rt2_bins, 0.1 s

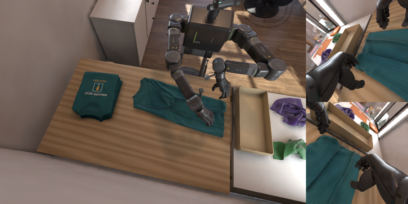R 627 93 101, 0 -1 -100, 15 99 -1, 46, tips 15 16 124, 21 78 126, 4 77 126, -13 78 122, -27 80 109. L 425 165 97, 0 0 -100, -65 -76 0, 56, tips 15 -11 125, 21 -82 126, 4 -82 126, -12 -83 122, -27 -84 109. Base. Camera 1006 -136 1070, -39 -11 -92, -24 97 -1

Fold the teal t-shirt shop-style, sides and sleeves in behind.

0 128 130 128 128 128 128 133 128 128 128 128 128 128 128 128 128 128 128 128 128 128 128 128 128 128 128 128 128 107 128 128 128 128 128 128 128 128 128 128 128 128 128 128 128 128 128 128
